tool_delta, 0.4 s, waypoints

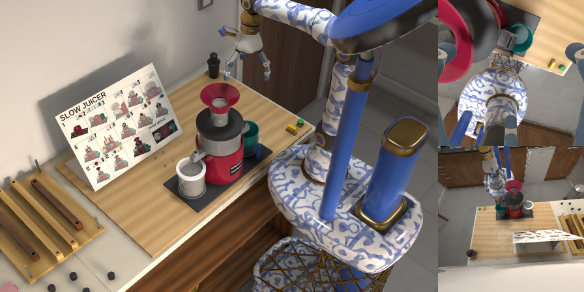R 89 1034 1356, -6 100 -2, 82 5 58, 134, tips 0 -75 146, 65 38 147, -65 37 146. Base. Camera 1433, 0 72 70, 100 0 0

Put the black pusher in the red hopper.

R571531536498508490467t500513500i484491500m518490500 B500500500
